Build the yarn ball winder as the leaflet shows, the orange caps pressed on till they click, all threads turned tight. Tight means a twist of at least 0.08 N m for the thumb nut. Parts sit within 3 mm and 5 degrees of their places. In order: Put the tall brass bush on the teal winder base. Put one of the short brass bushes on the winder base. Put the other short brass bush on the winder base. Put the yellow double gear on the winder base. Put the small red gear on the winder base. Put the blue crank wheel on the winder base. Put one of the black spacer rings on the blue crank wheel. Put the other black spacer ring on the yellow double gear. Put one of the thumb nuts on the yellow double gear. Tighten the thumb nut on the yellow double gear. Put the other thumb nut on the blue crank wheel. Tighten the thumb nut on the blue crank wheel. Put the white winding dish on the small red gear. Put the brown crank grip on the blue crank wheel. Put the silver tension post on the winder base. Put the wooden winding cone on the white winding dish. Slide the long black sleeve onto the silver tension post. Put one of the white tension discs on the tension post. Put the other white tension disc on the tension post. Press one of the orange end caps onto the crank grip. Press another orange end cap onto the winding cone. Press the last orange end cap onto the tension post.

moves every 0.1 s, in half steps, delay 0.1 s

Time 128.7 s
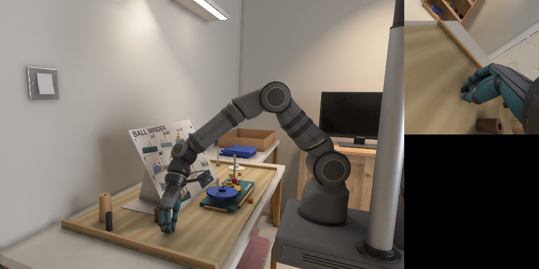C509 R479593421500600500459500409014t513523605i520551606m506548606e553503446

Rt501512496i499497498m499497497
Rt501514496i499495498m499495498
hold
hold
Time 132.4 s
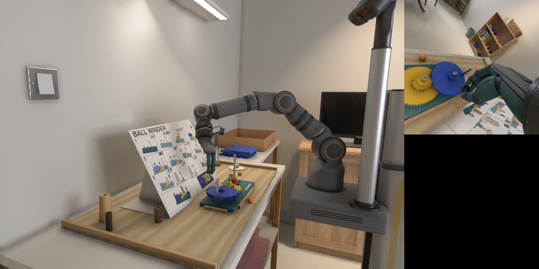C509 R508567477499600500514500401011t513526604i520551605m505548605e578509508

hold
hold
Rt500511497i499494498
hold
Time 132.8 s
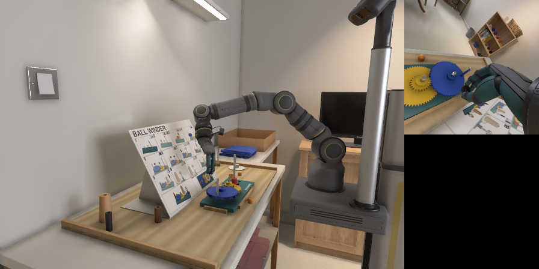C509 R508568476500600500514500401012t513526604i520551605m505548605e578509508

hold
R502488501
R507478498500498500500
R527478488500482500500
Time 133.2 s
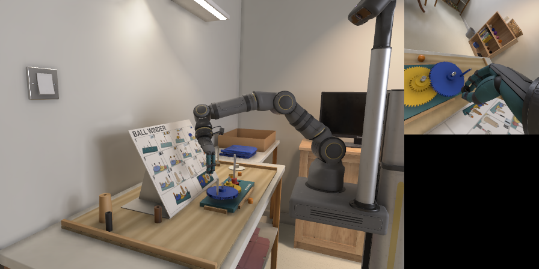C509 R508567476500600500514500401011t512525604i520551605m505548605e578509508

R550490477500464500500
R563506468500454500500
R561518470501458498500
R541526480501472498500
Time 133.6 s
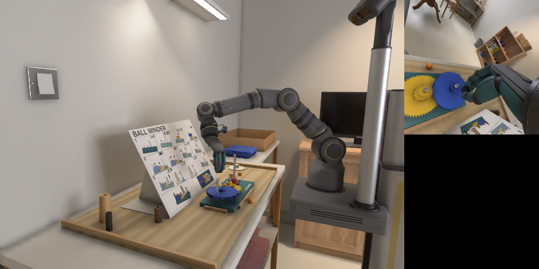C509 R517566472499600500535500406011t512525604i520551605m505548605e581506507

R520528492
R504518499
R501508503
hold
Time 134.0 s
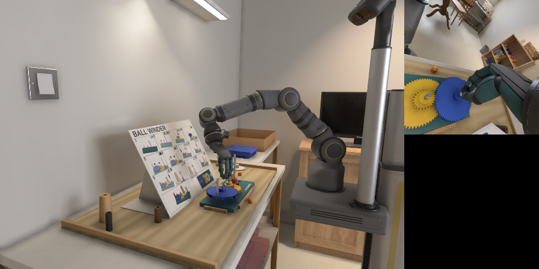C509 R520570470500600500543500410011t512525604i520551605m505548605e581506506

hold
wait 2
Rt502511497i499494498m500494497
hold
hold
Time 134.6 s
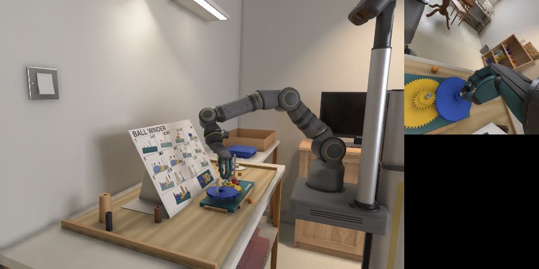C509 R520570470500600500543500410011t512525604i520551605m505548605e581506506

R496500499
R494502498
R493504496
R493504496
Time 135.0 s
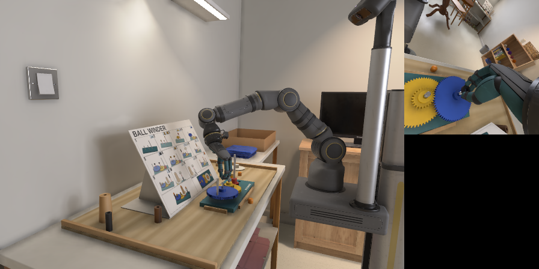C509 R520570469500600500543500410011t513525605i520551605m505548605e581506506

hold
hold
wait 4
R501504503
R501508504
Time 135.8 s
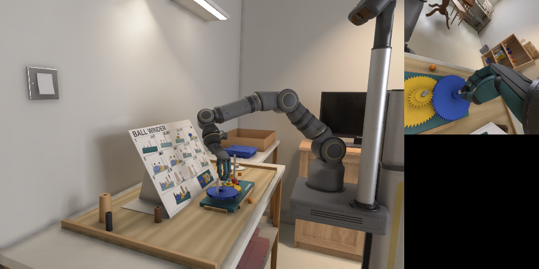C509 R519571469500600500543500410011t513525605i520551605m505548605e580507505

R501510504
R499508502
R500506500
R500504500
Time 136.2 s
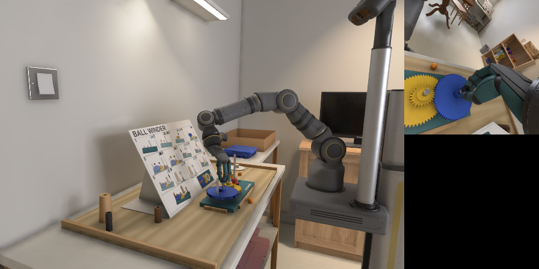C509 R519573469500600500543500410011t513525605i520551605m505548605e579507506

R500502500
R500502500
R500502500
R502504501
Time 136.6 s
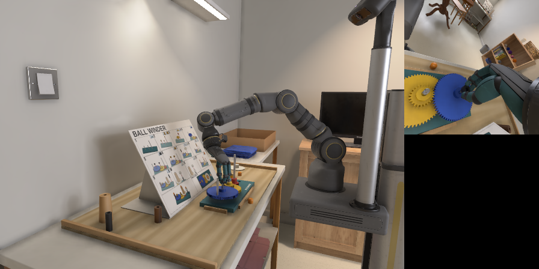C509 R519574468500600500543500410011t513525605i520551605m505548605e579508505

R501504503
R501504504m500495498
hold
R499502502
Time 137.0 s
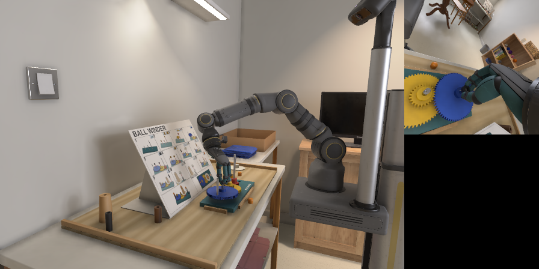C509 R519575469500600500543500410011t513525605i520551605m506548605e579508506

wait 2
R501498503
hold
R501502503
R501508503
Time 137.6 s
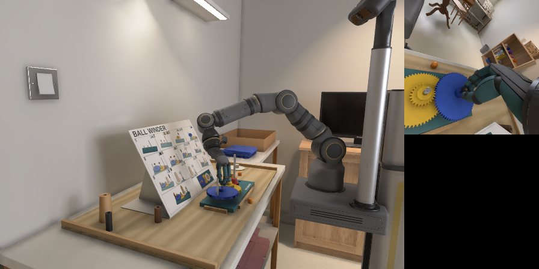C509 R519575469500600500543500410012t513525605i520551605m506548605e579508506

R501514503
R499514502
R500514500
R500514500
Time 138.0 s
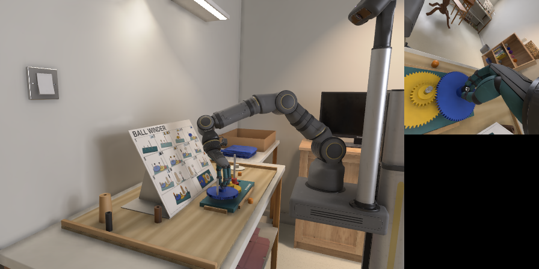C509 R519577469500600500543500410011t513525605i520551605m506548605e578508506

hold
R501504503
R501500503
hold
hold
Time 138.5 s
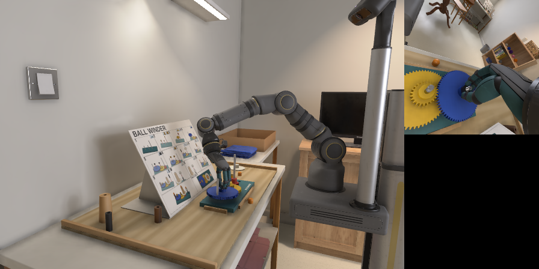C509 R519579468500600500543500410011t513525605i520551605m506548605e578509506

Rt500506499i499497499m500498499
Rt500499500i500499500m500499500
Ri500501500m500501500
Rt500499500i500502500m500502500
Rt500499500i500503500m500503500
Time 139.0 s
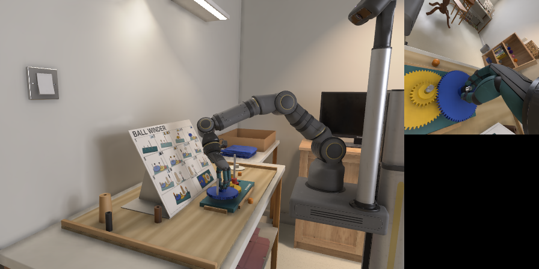C509 R519579468500600500543500410014t513523605i520552605m506549605e578509506

Rt500498500i500503500m500504500
Rt500492499i500509500m500514500
Rm500517500
Rt500495500m499511500
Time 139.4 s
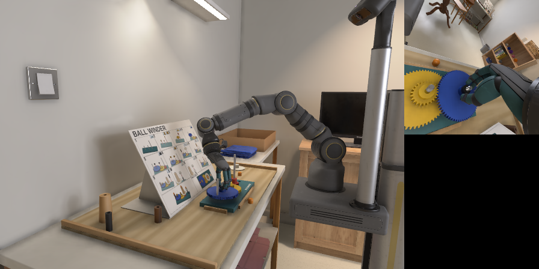C509 R519579469500600500543500410026t513519604i520558605m506557605e578509506

Ri500503500m499503500
Rm500498500
hold
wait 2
R499492502
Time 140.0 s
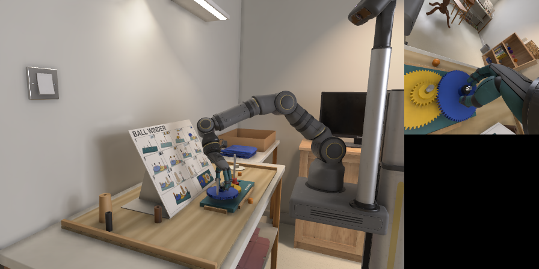C509 R519579469500600500543500410034t513516605i520562605m506563605e578509506

R499480502
R501460504500502500500
R501442511501506498500
R502440530503522492500
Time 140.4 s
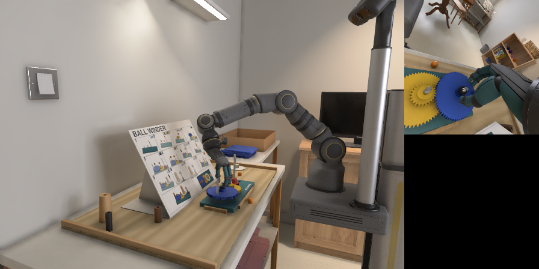C509 R519574469500600501542500409034t513516605i520562605m506563605e579508506

R502454558508546482500
R501468578513566475500
R500476589514574471500
R501478593516576472500
